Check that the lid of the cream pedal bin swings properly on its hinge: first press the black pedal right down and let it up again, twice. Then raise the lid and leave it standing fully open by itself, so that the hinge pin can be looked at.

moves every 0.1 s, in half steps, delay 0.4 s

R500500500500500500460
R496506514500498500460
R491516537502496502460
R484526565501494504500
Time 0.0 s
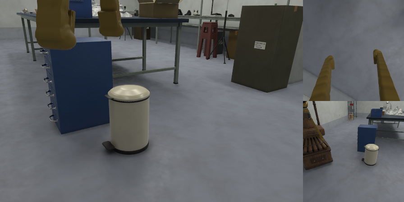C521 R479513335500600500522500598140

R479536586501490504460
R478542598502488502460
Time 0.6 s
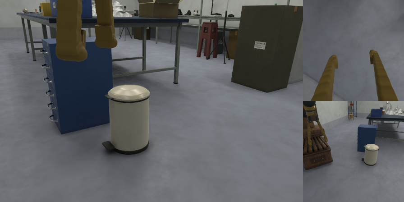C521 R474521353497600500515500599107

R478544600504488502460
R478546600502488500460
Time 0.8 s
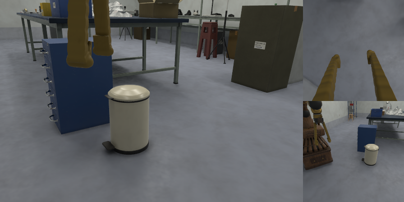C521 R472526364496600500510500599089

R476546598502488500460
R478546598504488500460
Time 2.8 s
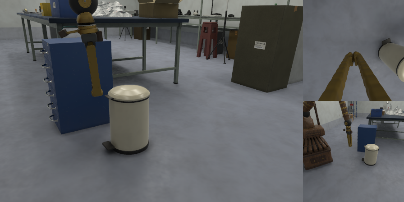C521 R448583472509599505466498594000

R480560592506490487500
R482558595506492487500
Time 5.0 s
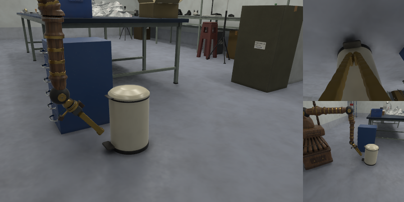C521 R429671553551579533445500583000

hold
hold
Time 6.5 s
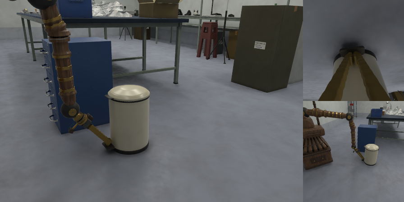C521 R439690558551579535444500583000

R500524500
R500526500
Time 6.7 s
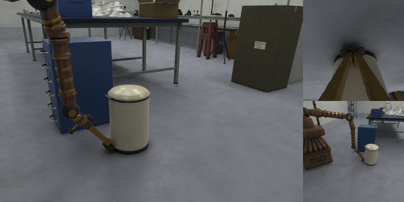C521 R439690558551579535444500583000

R500526500
R500526500
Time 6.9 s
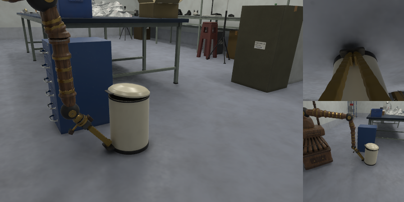C521 R439692558551579535444500583000

R500524500
R500520500
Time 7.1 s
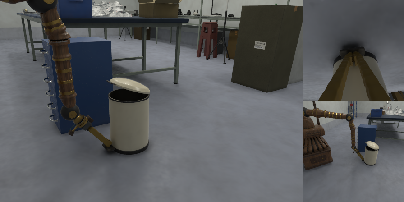C521 R439693558551579535444500583000

R500518500
R500516500
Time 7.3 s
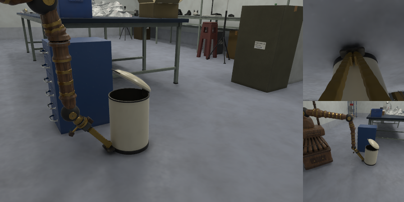C521 R439695558551579535444500583000

R498516500
R498514500
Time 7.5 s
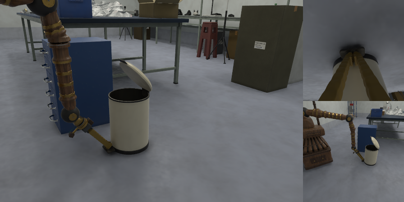C521 R439696559551578535444500583000

hold
hold
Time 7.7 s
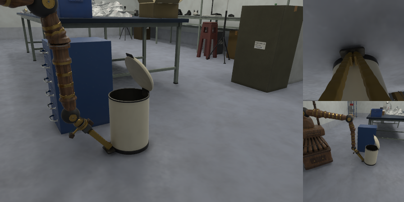C521 R439697559551579535444500583000

R498502500
R498494500
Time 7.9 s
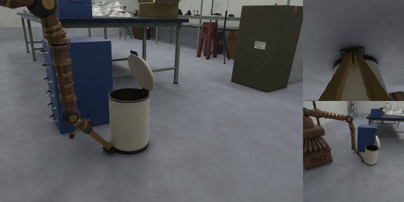C521 R439697559551579535444500583000

R500488500
R500484500
R500486500
R500488502
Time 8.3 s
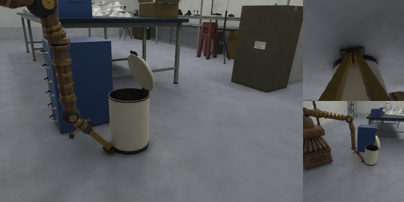C521 R439697559551579535444500583000

R500488500
R500488500
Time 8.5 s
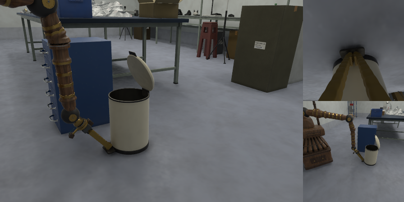C521 R439696558551579535444500583000

R500488500
R500488500
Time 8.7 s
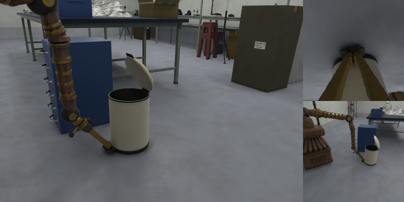C521 R439695558551579535444500583000

R500488500
R500488500
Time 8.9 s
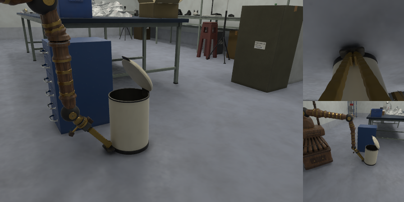C521 R439693559551579535444500583000

R502488500
R502488500
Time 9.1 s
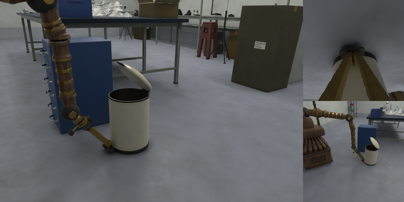C521 R439692559551579535444500583000

R500492500
hold
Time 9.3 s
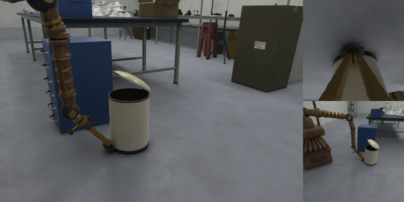C521 R439691558551579535444500583000

hold
hold
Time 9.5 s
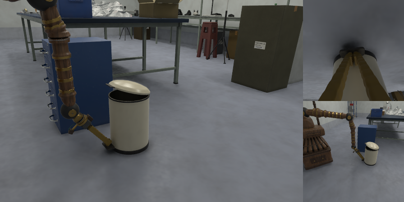C521 R439689559551579535444500583000

R500504500
R500510500
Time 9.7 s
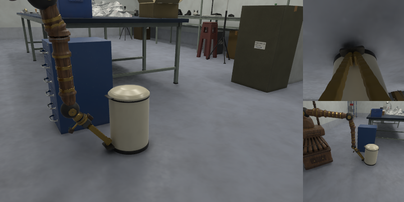C521 R439689559551579535444500583000

R500514500
R500514500
R500520500
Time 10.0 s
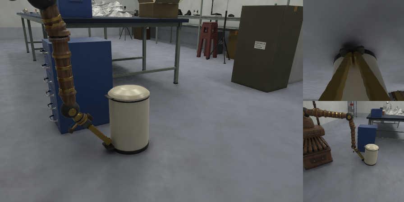C521 R439689559551579535444500583000

R500524500
R500526500
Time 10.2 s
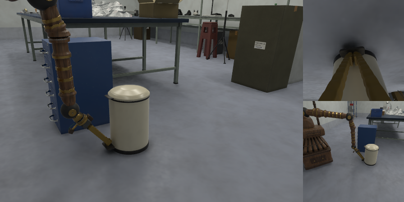C521 R439690558551579535444500583000

R500526500
R500526500
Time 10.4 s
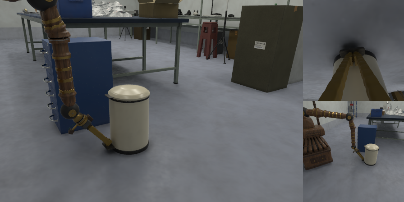C521 R439691558551579535444500583000

R500526500
R500524500
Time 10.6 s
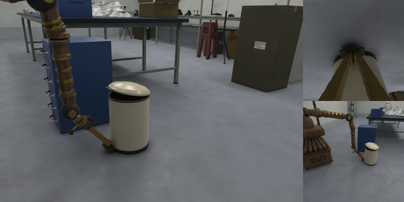C521 R439692558551579535444500583000

R500520500
R500516500
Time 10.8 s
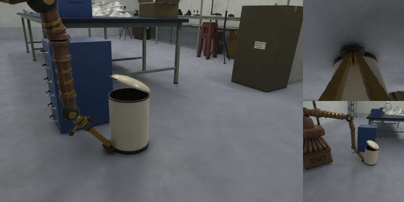C521 R439694558551579535444500583000

R500514500
R500514500
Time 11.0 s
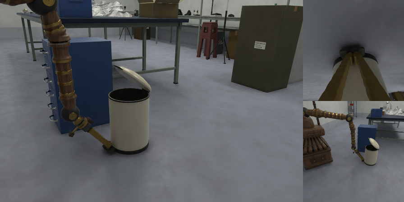C521 R439695559551579535444500583000

R498514500
hold
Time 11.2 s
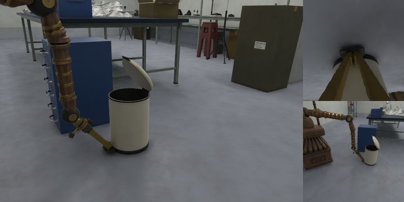C521 R439697559551578535444500583000

R498512500
R498502500
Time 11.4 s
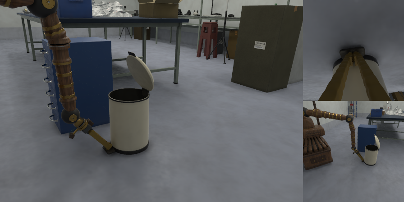C521 R439697559551579535444500583000

R498494500
R500488500
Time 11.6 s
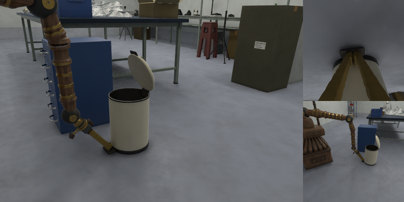C521 R439697559551578535444500583000

R502486500
R502486500
R500486500
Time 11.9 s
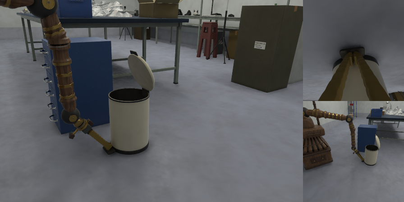C521 R439697558551579535444500583000

R500488500
R500488500
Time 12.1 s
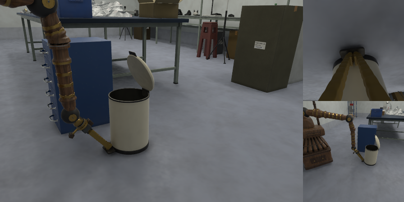C521 R439696558551579535444500583000

R500488500
R500488500
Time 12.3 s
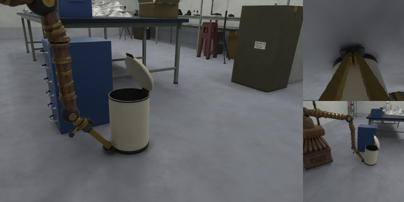C521 R439694558551579535444500583000

R500488500
R500488500
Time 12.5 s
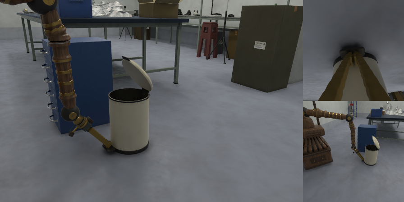C521 R439693559551579535444500583000

R500488502
R500488502
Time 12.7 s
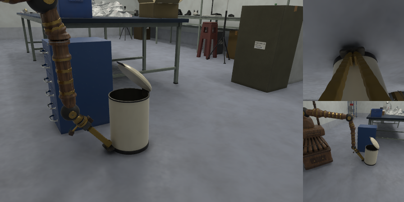C521 R439692558551579535444500583000

R500492500
hold
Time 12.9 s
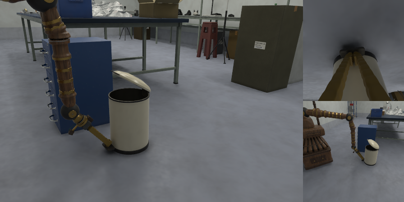C521 R439691558551579535444500583000

hold
hold
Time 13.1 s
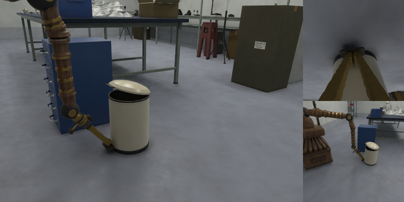C521 R439690559551579535444500583000

R498472498502500496500
R495444495507500491500
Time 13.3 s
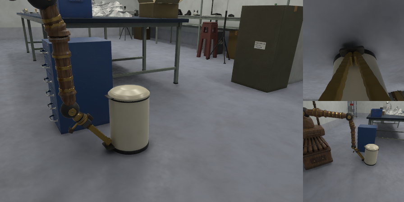C521 R439689559551579535444500583000

R494418497512500485500
R494402497512500481500
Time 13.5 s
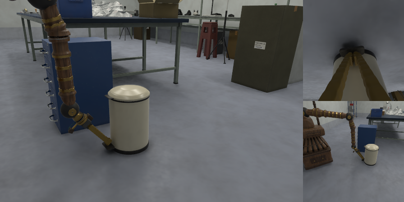C521 R439689559551579535444500583000

R496394498513500479500
R500392498515500478500
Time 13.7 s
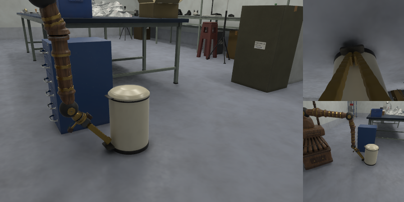C521 R438683558553576537444500583000

R502394500515500478500
R506392503515502480500
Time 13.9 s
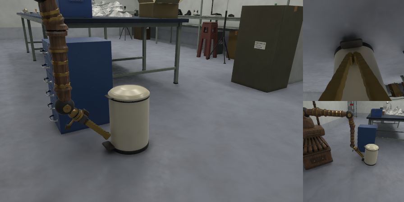C521 R437673558558571540444500583000

R507394505513502479500
R509396507513500477500
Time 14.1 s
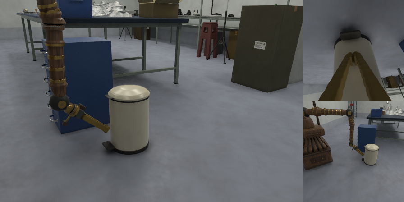C521 R437661557563564544443500582000

R509412507512500481500
R509432507510500485500
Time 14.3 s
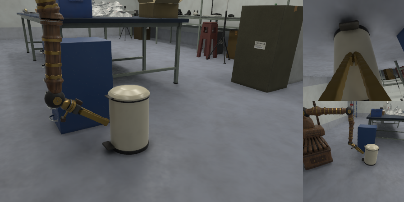C521 R437650558568557547444499583000

R506462503505500491500
hold
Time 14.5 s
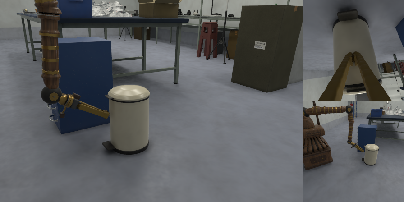C521 R438638558572550549444500583000

hold
hold
